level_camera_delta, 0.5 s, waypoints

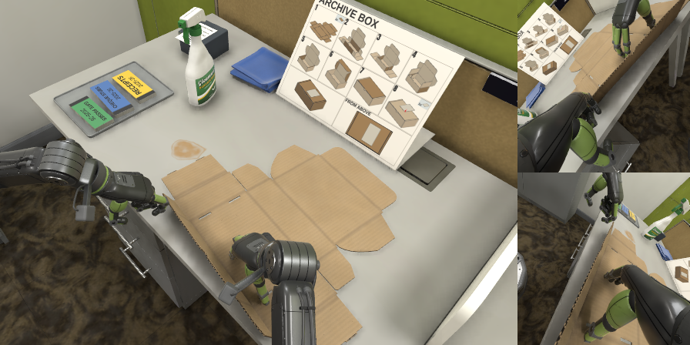R -12 759 380, 1 100 -2, -53 2 85, 96, tips 16 -12 123, 21 105 125, 4 106 126, -13 107 122, -28 104 102. L -247 737 499, -7 100 -2, -92 -8 -38, 32, tips 15 -15 108, 15 -79 109, 6 -44 74, -10 -40 66, -21 -39 60. Base. Camera 781, 1 76 65, 100 -1 0

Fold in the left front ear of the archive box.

R495521497500500500500t500500500i500501500m500501500r500500500 L519499528500500500507t500505506i500495507m500500500r500500500l500500500 B500500500
